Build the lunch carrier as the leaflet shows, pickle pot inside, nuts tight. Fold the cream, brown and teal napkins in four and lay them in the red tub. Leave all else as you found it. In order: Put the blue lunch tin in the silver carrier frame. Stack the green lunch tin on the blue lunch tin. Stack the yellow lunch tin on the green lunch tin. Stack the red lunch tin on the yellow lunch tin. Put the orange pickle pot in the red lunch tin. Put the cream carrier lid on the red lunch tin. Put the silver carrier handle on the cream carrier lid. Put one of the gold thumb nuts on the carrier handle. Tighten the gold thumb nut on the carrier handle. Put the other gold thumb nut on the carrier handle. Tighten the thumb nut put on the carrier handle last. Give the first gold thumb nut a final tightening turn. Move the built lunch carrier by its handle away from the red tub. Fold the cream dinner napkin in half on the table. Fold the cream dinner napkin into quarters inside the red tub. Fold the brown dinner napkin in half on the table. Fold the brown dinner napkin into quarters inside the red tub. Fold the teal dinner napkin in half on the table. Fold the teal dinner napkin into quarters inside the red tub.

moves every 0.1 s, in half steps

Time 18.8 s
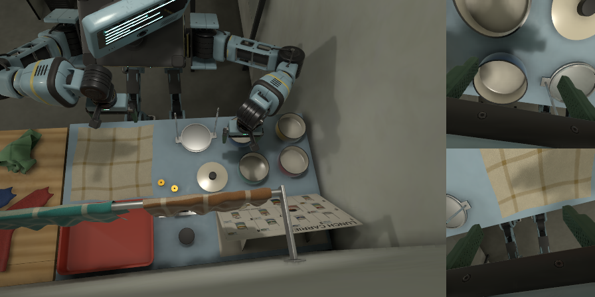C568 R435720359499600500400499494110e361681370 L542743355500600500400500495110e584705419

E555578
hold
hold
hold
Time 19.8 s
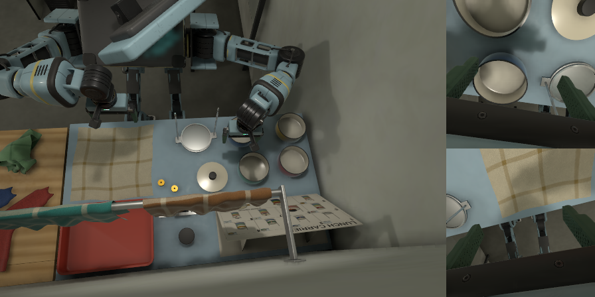C568 R435719359499600500400499494110e361681370 L542743355500600499400500495110e584705419

R500490500e504514489 Le501494502
R500484500e506512488 Le500488503
R500480500e505504491 Le500486503
R501476502e505498493 Le500484503
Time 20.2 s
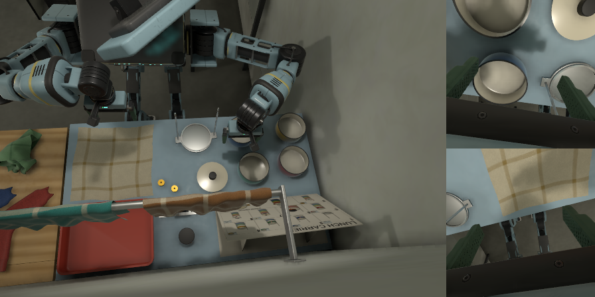C568 R435715359499600500400499494110e362683368 L542743355500600499400500495110e584703419

R501472502e506492495 Le501480504
R500470500e505488496 Le501476504
R500466500e506484498 L500502500e501474504
R499464498e506482498 Le501472504
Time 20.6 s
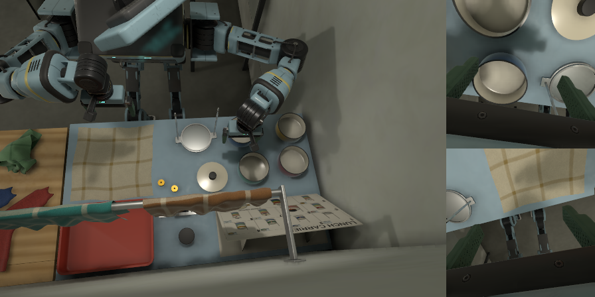C568 R435708359499600500400499494110e364681367 L542744355500600500400500495110e584698420

R500460500e507478499 Le500470503
R500458500e506474501 Le500470503
R500458500e506472501 Le500470503
R500458500e506470501 L500500500e500468503
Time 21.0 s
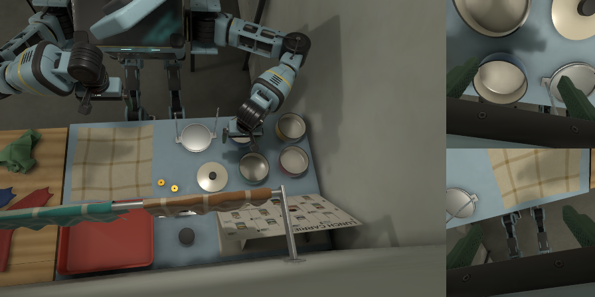C568 R435699359499600500400499494110e365675367 L542743355500600499400500495110e584691421

R500458500e506472501 Le498468501
R500458500e506470501 Le498468501
R500460500e505470503 L500500500e497468500
R500462500e505472503 Le497474500
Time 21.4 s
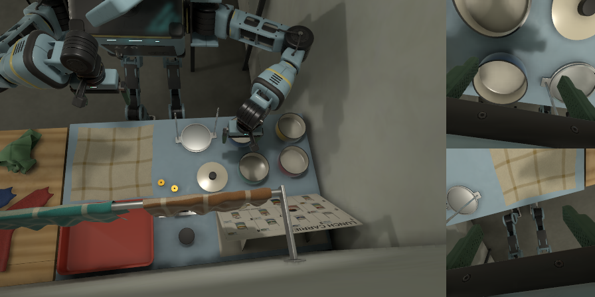C568 R435690359499600500400499495110e366668367 L542744355500600500400500495110e584684421

R500464500e505474503 Le500476500
R500464500e502470503 Le497474500
R500470500e501468504 L500498500e499470498
R500476500e497472505 Le499472498
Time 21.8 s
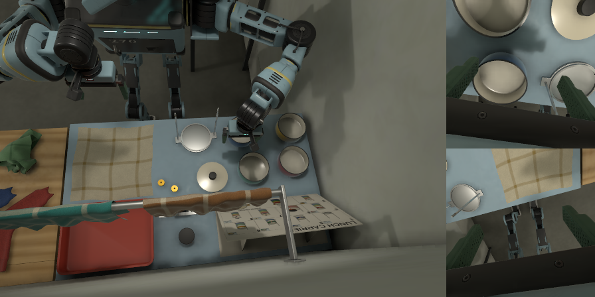C568 R435682359499600500400499494110e367662368 L542743355500600499400500495110e583678421

R499482498e498480504 Le497482500
R499486498e500486503
R502488499 L500496500
hold
